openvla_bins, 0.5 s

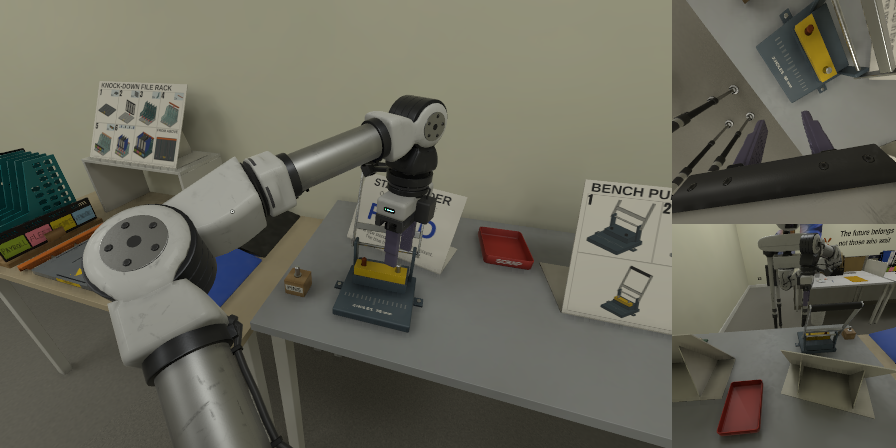R 113 49 530, 0 86 51, 60 -40 69, 48. Camera 515, 0 -86 -51

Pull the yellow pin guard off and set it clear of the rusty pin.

125 114 198 127 77 98 112
